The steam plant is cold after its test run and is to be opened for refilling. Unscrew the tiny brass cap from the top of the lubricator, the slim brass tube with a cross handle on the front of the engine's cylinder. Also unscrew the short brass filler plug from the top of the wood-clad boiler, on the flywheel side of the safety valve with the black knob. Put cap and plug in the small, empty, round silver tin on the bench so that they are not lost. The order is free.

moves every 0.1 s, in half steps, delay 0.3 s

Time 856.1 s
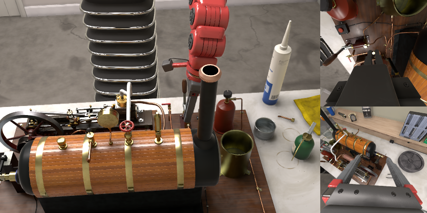C546 R389620409548562438415516450080e361604493 L519690422485598489494488401009e527616479

L595478498488542476500
L598486501490542477500
L599496505490542477500
L601504511492542476500
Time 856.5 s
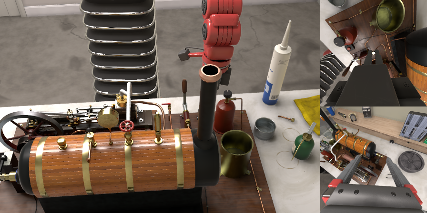C546 R389620409548563438415516450080e361604493 L533684420494599486471484406009e532610480

L598518518492544476500
L599530527494544476500
L598540535494544476500
L595550543496544477500
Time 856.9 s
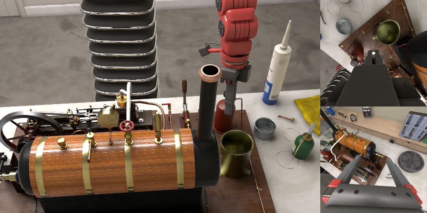C546 R389620409548563438415516450080e361604493 L550684421503598481446486417009e538608483

L588562549496544477500
L581570552497544480500
L571574549497540480500
L559572542498534482500
